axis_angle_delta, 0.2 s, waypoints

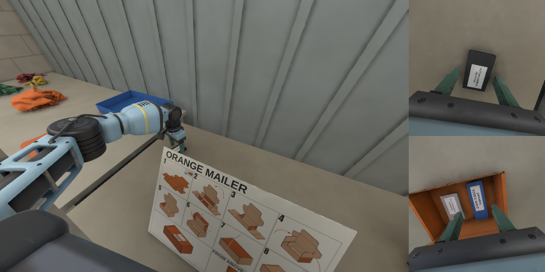R 337 -592 126, 0 0 -100, -3 100 0, 61. L 645 304 31, 0 0 -100, 46 89 0, 72. Base. Camera 198 24 534, 73 22 -64, 28 -96 0

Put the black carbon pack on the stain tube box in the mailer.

right position: 0.0 0.0 0.0; rotation: -0.22 -0.96 -0.18 0.1
left position: 0.1 0.0 -1.4; gripper: 6.9
base: 0.0 0.0 0.0
